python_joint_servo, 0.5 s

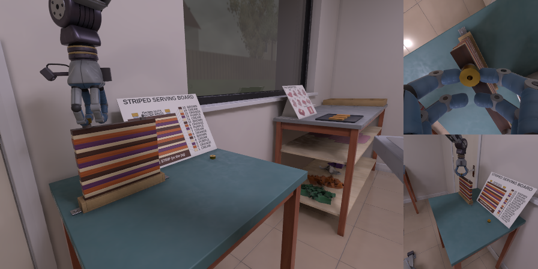R joints -3 48 77 0 55 47, 857 38 1055, 0 0 -100, 72 -70 0, 19, tips 18 -18 131, 18 17 131, -18 12 129, -18 -11 129. Torso joints 558. Base. Camera 385 331 1132, 48 -85 -23, -87 -49 -4
arm.servo_j([-0.057, 0.846, 1.338, 0.000, 0.962, 0.827])
arm.gripper.move(0.019)
arm.move_thumb(0.018, -0.018, 0.131)
arm.move_index(0.018, 0.017, 0.131)
arm.move_middle(-0.018, 0.012, 0.129)
arm.move_ring(-0.018, -0.011, 0.129)
torso.move(0.558)
base.move(0.000, 0.000, 0.000)

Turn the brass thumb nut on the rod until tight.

arm.servo_j([-0.087, 0.839, 1.353, 0.007, 0.953, 2.019])
arm.gripper.move(0.003)
arm.move_thumb(0.018, -0.014, 0.129)
arm.move_index(0.018, 0.011, 0.129)
arm.move_middle(-0.018, 0.011, 0.129)
arm.move_ring(-0.018, -0.010, 0.128)
